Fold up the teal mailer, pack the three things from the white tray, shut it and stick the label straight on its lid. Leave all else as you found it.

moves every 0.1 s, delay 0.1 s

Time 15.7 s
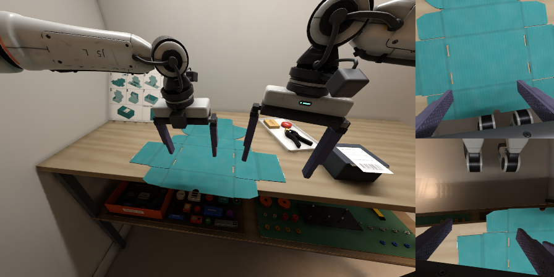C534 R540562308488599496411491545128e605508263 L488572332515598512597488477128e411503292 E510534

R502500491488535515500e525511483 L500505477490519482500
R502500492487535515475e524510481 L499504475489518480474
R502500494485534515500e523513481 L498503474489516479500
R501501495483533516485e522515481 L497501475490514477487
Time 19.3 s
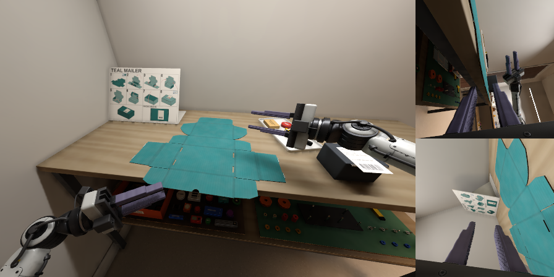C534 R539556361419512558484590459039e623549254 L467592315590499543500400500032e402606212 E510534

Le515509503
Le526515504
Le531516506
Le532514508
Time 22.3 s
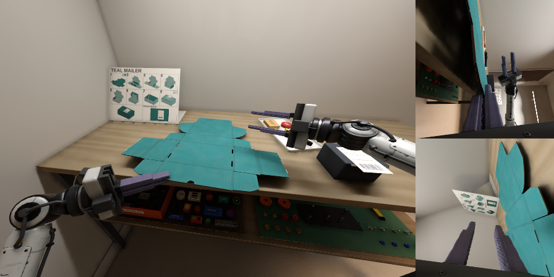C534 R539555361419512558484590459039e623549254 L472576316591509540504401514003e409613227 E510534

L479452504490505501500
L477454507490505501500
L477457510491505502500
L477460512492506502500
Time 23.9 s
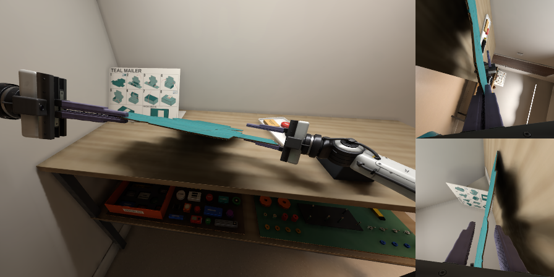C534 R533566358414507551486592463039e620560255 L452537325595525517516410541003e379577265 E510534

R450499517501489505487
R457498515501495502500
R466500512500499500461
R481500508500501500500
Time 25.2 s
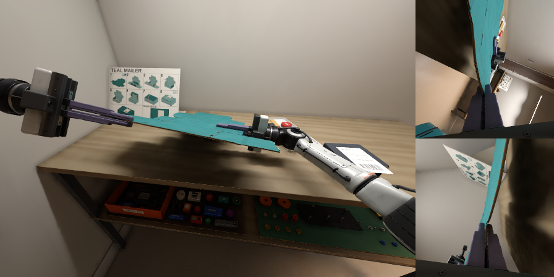C534 R510566368405499530494598482003e594565276 L455540324592536514521422559003e376570265 E510534

R505495503524499492500 L513518501480499507500
R504495501524498492500 L514518502480498506500
R504496499524498492500 L514519503480498506500
R504496498524499492500 L515520505480498505500
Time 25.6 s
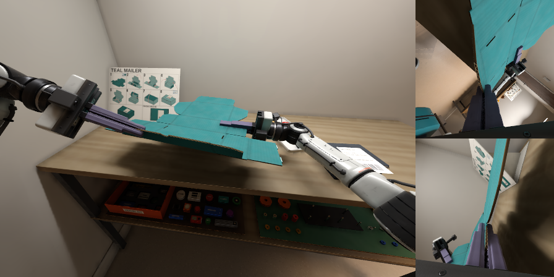C534 R513565369403500526505598517003e591564278 L460548324587548505525446580003e377565270 E510534

R504497497524498492500 L515521506480498505500
R503497495524498493500 L515521507480498505500
R502498494524498493500 L515522508480498505500
R503499492525498493500 L516522508480498504500
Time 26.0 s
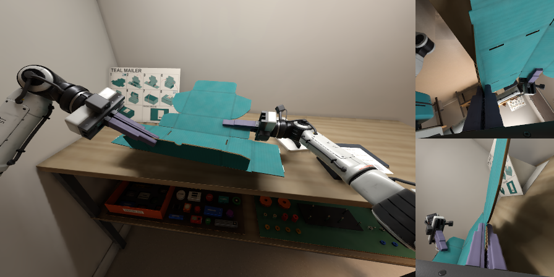C534 R515563368403502523513586549003e591563278 L466557327582556492526475593003e382564278 E510534

R502499491525498493500 L515523509480498504500
R502500489524498494500 L515524509480498504500
R502502488524498494500 L516525509480498503500
R502503488525498494500 L516526510481497503500
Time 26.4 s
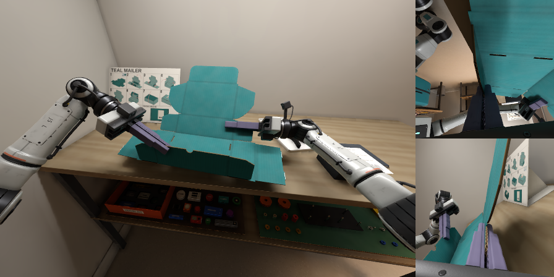C534 R517563364402503520518558579003e595565276 L472569331578557475522511597002e393567288 E510534

R502503488523498495500 L514524509482497503500
R500502492514498497500 L510515506489499502500
R499501497506500499500 L505505503496500500500
hold
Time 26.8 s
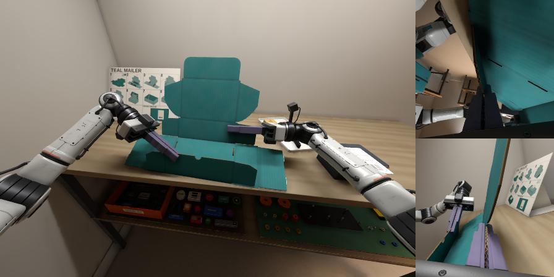C534 R518564360402504518518535592003e597567274 L476577334577554466518533593002e398568292 E510534

hold
hold
L501499494512500497500
L500498488523500495510
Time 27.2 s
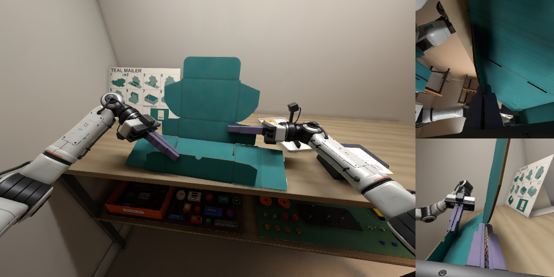C534 R518564360402504518519535592003e597567274 L476577333577555469519526595002e396568290 E510534

L499499485527500494504
L499501486527500494509
L498503486527501494500
L493506488527501495522
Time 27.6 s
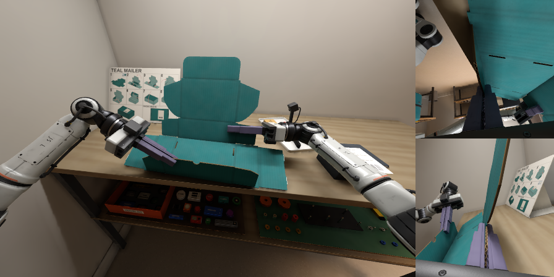C534 R518564360402504518518535592003e596567274 L475577327582557490519490598009e385571279 E510534

L477507497526500496500
L462508507524499498518
L460507512521499499500e475475460
L465506512519499499500e485488467
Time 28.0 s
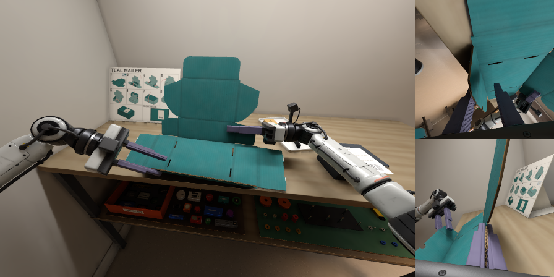C534 R518564360402504519519535592003e597568273 L463580327584553512517453587038e372568259 E510534

L472505510515499499500
L484504505507500499500
hold
hold
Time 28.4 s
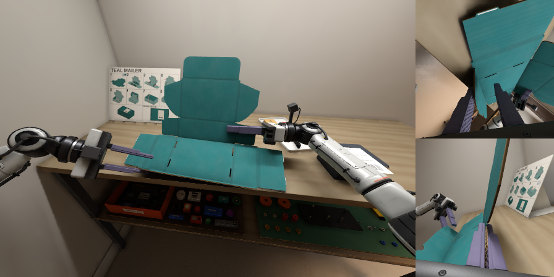C534 R518564360402504519519535592003e597568273 L454582330585548522515438577038e369567248 E510534

hold
L499497506496502500500e499487512
L497493513492503499500e504490525
L497489517490502498500e512506531
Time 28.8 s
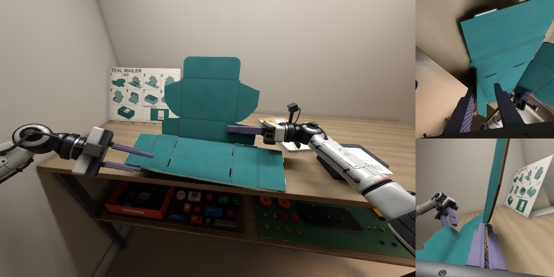C534 R518564360402503520520535592003e597568273 L453580333586549516517443580038e369564254 E510534

L509488515487501500500e518512536
L521488511485501502500
L529491503485500503500
L531497495485499504500
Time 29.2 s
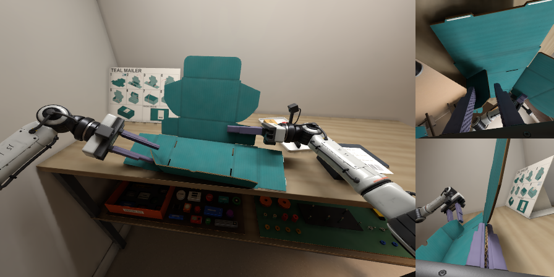C534 R518564360402503518518535592003e597568273 L459576337585552505520460589038e376567266 E510534

L528505488484499504500
L520510488484500502494
L495503501489500500500
L469493514493499498475
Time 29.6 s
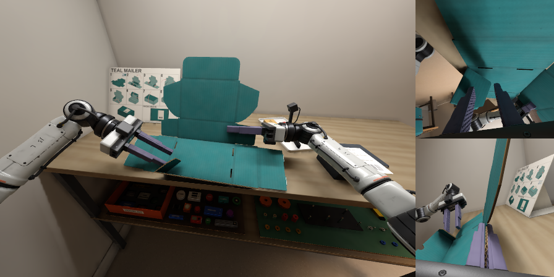C534 R518564360402504518518535592003e597567274 L467578334583556492521484596038e383569276 E510534

L454494513495495498500
L451498508495491499471
L461495519495490499500
L475489536496490499500
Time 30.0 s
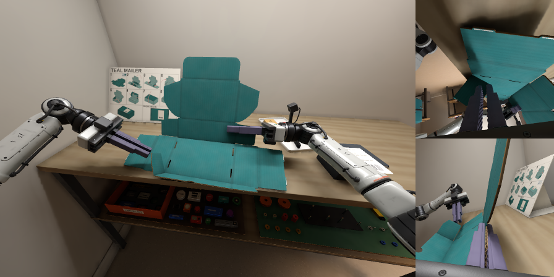C534 R518564360402504518519535592003e597568274 L449576339584553496511490599008e379566273 E510534

L489485546496491500500
L498483549496491501492
L506485550496490501500
L510489550497491500500
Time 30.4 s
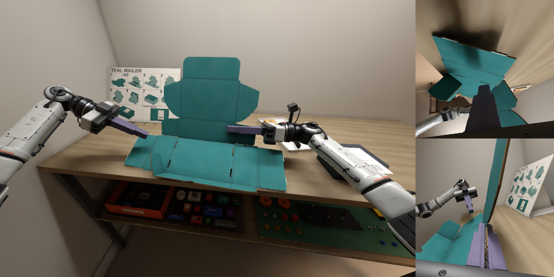C534 R518564360402504519519535592003e597568273 L444569359585553504498497600000e387561284 E510534

L514498547498494500500
L518508543
L525508526501498501500
L534503504
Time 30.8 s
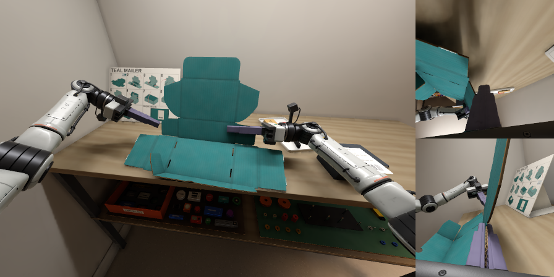C534 R518564360402504519519535592003e597568273 L452570378585553508491501600000e405552300 E510534

L525497485
L509491473
L503488468
L508488468
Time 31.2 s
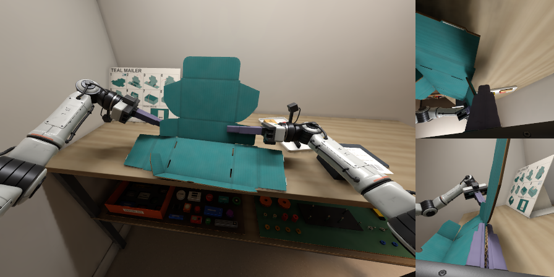C534 R518564360402504518518535592003e597568274 L459568370584553510489499599000e399558295 E510534

L517490472
L525494477
L531498487
L533501497
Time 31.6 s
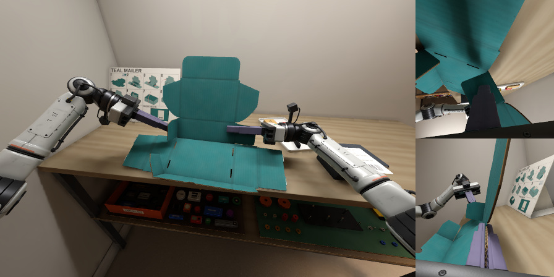C534 R518564360402504518518535592003e597568274 L469564359584553510489499599000e392563289 E510534

L525502501
R499500500501500500500
hold
L500500500
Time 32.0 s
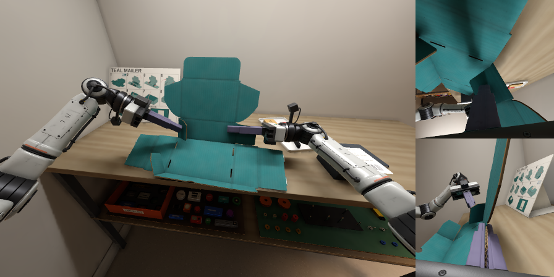C534 R518564360402504519519535592003e597568273 L475565359584553509489500599000e394564291 E510534

hold
L483499502
L460498504
L446500504
L445503503
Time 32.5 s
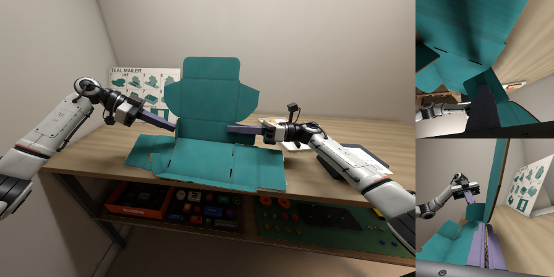C534 R518564360402504518519535592003e597568274 L464564360584553509490500599000e390562288 E510534

L446507505
L447511508500499499500
L449515511500497496500
L451518514500495494500
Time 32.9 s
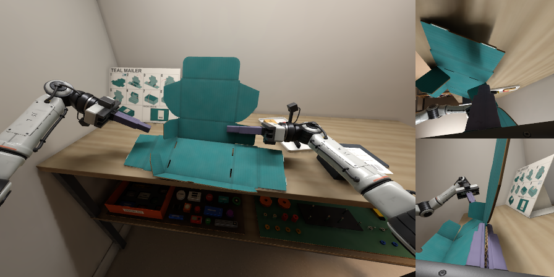C534 R518564360402504518519535592003e597568274 L443567362585552510489500599000e387560286 E510534

L459527514501495494500
L470538510501496496500
L491540504500498498500
L511532499
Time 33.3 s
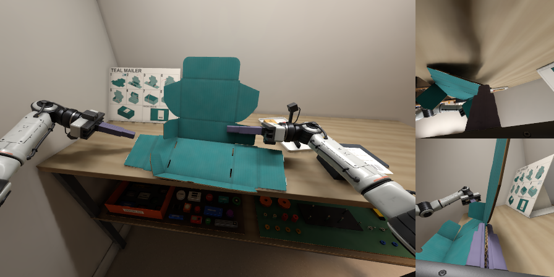C534 R518564360402504518519535592003e597568274 L425579367589544516483500598000e388561286 E510534

L522513495
L524495490500500501510
L517479485501500501508
L508470480501500500513
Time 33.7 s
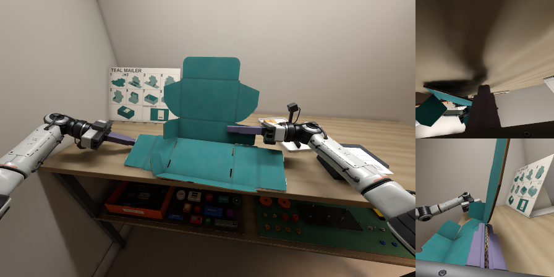C534 R518564360402504518519535592003e597568274 L432586365589544516482500598000e386567281 E510534

R499500500 L503475479509502499500
R498500501501502500500 L501487483519505499509
R497501501 L499494486524506499500
R497501502 L499496487526506499533e489508475
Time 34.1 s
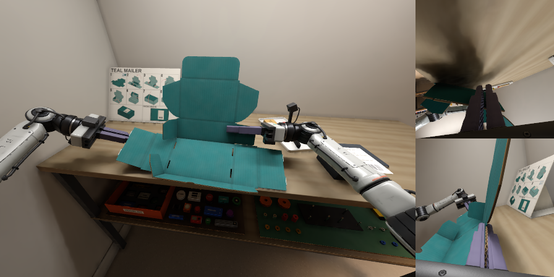C534 R517564359402504518518535592003e597568274 L434576356589540521486481597012e376567268 E510534

R497501502501503500500e505500497 L499497486526506499500e492510476
R497500502501504500500 L499498485526506499533
R497500503501505500500 L501498481525506499500
R495501505501507501500 L503499477525505499526
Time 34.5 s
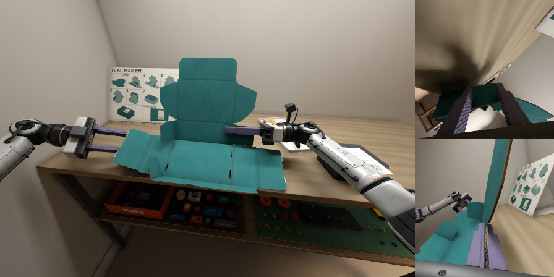C534 R516564359402504518519535592003e598568273 L434575350592530527494444583070e373572257 E510534

R492502501502505500500 L505500472523503501500
R489504500504504499500 L508502469521502504500
R488513500510504496500 L513500477510503508500
R489525500518505494500 L518497490495505512500
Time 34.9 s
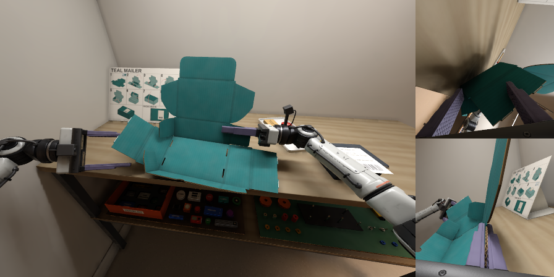C534 R513565360403503524524533591003e599570272 L436575339592523532498421562086e372577245 E510534

R490530498521505494500 L523494501484501507500
R490529496519504494500 L525494506480494498500
R492519496513503495500 L518496505485493495500
R496508499 L508498502494496497500
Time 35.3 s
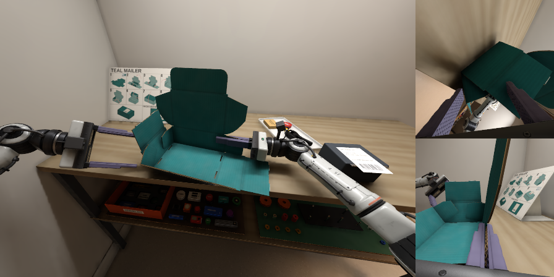C534 R508576359405504531531506595003e598578267 L445573338590535527504434575086e368567249 E510534

hold
hold
L507502504503495502503
L513502507505491504500
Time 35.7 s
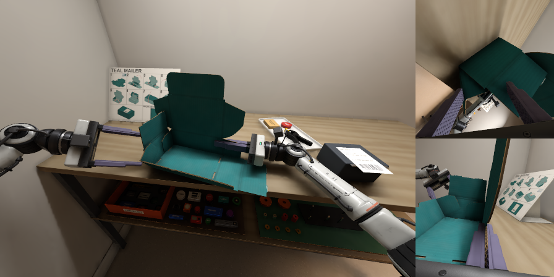C534 R507578358405504532532501595003e598580266 L447572338589534528499438578086e368566249 E510534

R500501500 L513500509502494505500
L508499510498500505500
L505499510496503505500e501483521
L505499509497503508500e506496524
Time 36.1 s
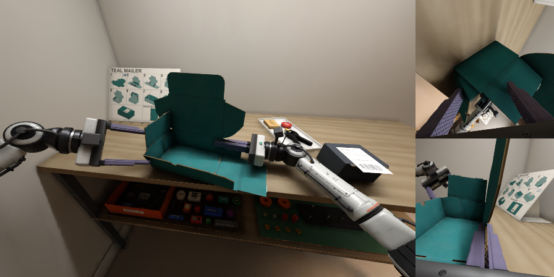C534 R507578358406504533533501594003e598580266 L452572343584541535499437577090e367559252 E510534

L507499507498503512500e510503527
L507499503500504516500
L507500500501505518496
L508502498500505518500
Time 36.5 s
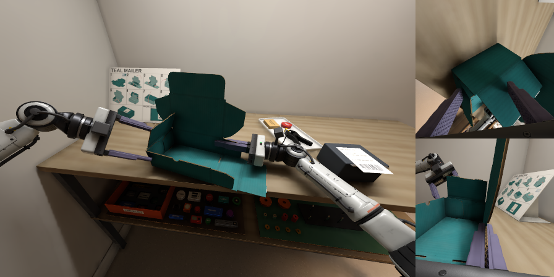C534 R508578359406503534534501594003e598580266 L454572345578556529513440579089e371560261 E510534

L508504498498506517494
L508505498496507517500
L507506499494507517500
L506507499493505517494
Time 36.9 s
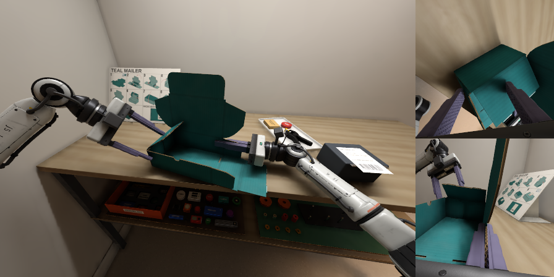C534 R508578359406504533533501594003e598580266 L457573344562576522535449578083e379560276 E510534

L504508499492504516500
R498501500500499499500 L503507498494503511500
hold
hold
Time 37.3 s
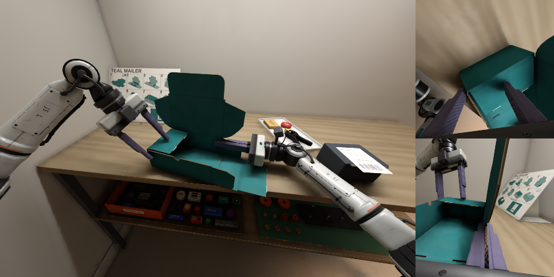C534 R507578359406504533533500594003e598580266 L458575344544589511549466580077e389556288 E510534

hold
hold
hold
hold
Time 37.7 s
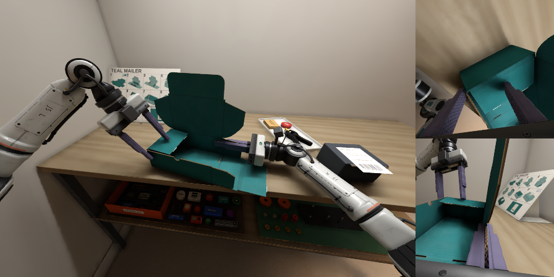C534 R507578359406504533533500594003e598580266 L458575344544589511549466580078e389556288 E510534

L496504498498513504509e506493507
L492505498498526508500e510483512
L493504503501530507500e509478511
L497503509504530504497e510481510
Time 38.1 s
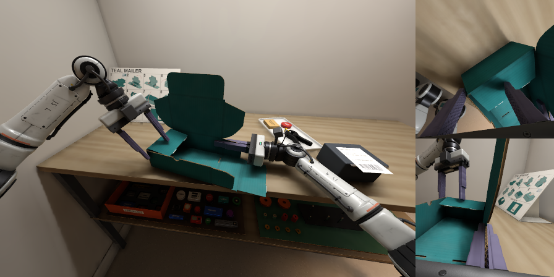C534 R507578358406504533533501594003e598580266 L456576344539592500569471566086e392550292 E510534

L501503512506530501500e511484510
L504503513507530499479e513490510
L505502512508529499500e514494510
L505503510509529499489e513495509
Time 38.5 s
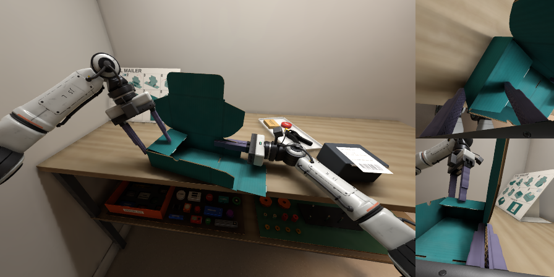C534 R507578358406504533533500594003e598580266 L456576348536593492589468531068e396545295 E510534

L506502509509529499500e512496507
L506503509509528500491e513497507
L506505506508522503500e512495508
L506507504507515507500e510493505
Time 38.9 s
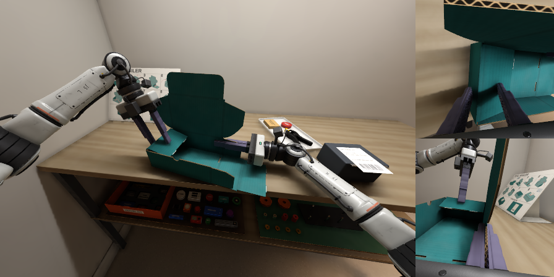C534 R507578359406504533533500594003e598580266 L458576352533594489593465485048e402543299 E510534

L504509502507508513500e508490504
L502512501506503516497e507486503
L500514500505500516500
L499516500505499513494
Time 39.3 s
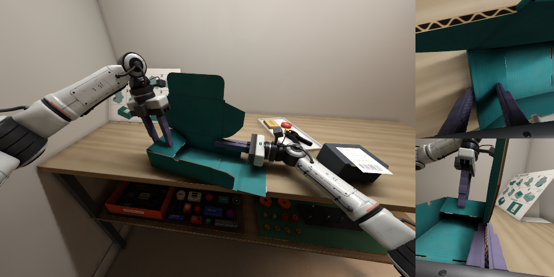C534 R507579359406504533533500594003e598580267 L459580353512599496594487468045e407537302 E510534

L498517500503500509500e504499502
L498518500501500505494e500500500
L498518501e498505499
L499518500500499500496
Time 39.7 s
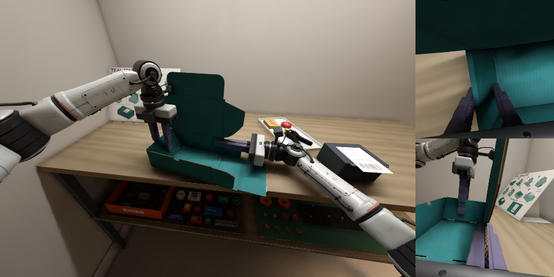C534 R507578358406504533533500594003e598580266 L458585354500600500595500468035e407536302 E510534

L497512501
L496506501500499499469
R500501500 L494504502
L494505502
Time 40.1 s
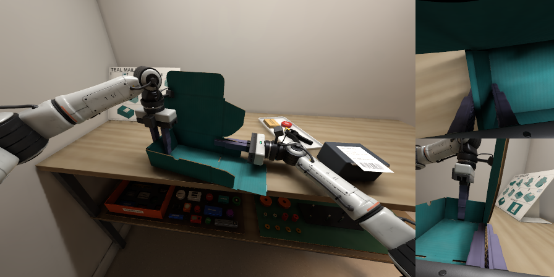C534 R507577359406504533533501594003e598579267 L457588354501600500595499468025e406537301 E510534

hold
L500505500499499501500
hold
hold
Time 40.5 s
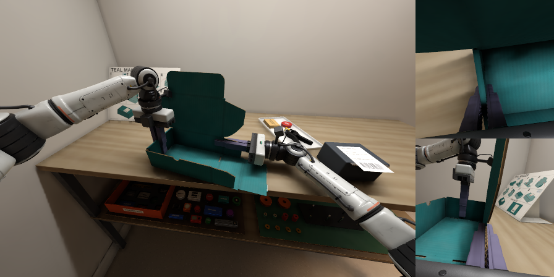C534 R507577359406504533533500595003e598580267 L455588355500600501595500468009e405537301 E510534

hold
L500505500499499500500
hold
hold
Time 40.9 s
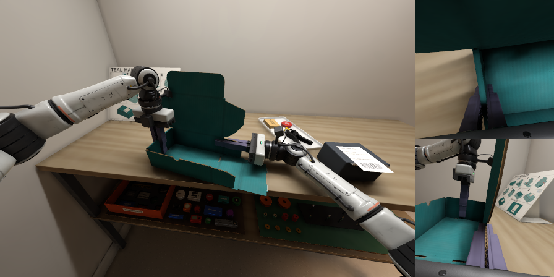C534 R507577358406504533533500594003e598580267 L455588355500600501595500468009e405537301 E510534

R499501500500500499517 L501505500499499500508
hold
hold
L500505499
R504500500
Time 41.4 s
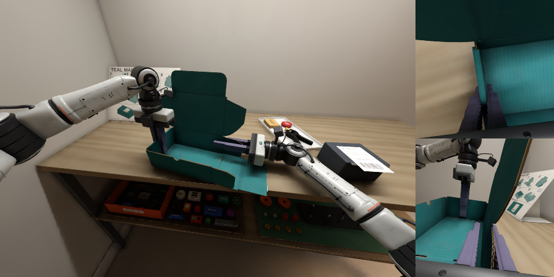C534 R507577358406504533533500594020e598580266 L456588355500600501595500468009e405537301 E510534

R523499494500503500500
R543499486500507500500
R552499483500511500500
R550497482500513500497e538495455
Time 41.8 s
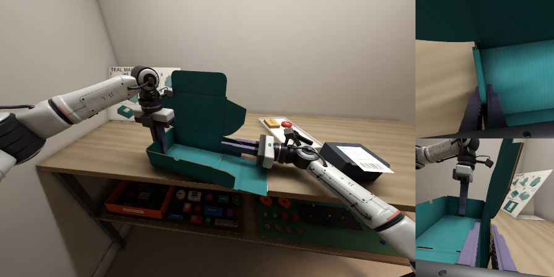C534 R517577355407505538538500593020e606580260 L455588355500600501595500468009e405537301 E510534

R538493477498510497500
R522487470496505494500
R501481462494496492500
R485479459493489490500
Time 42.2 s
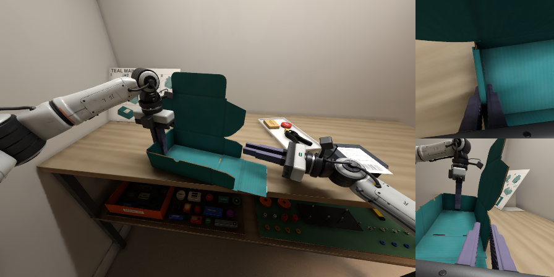C534 R534575344415510551551500586020e622574242 L455589355500600501595500468009e405538301 E510534

R468482468493493490497
R456485481494501491500
R450488491495504492497
R448490498495505492500
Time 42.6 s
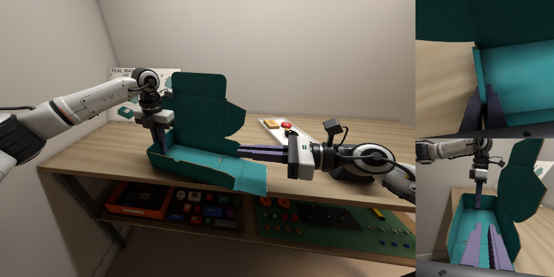C534 R521566331414527543545502589014e627558245 L456589355500600501595500468009e405538301 E510534

R447493504495505492497
R446494506496505493500
R447495509495506493497
R447495511495507492500
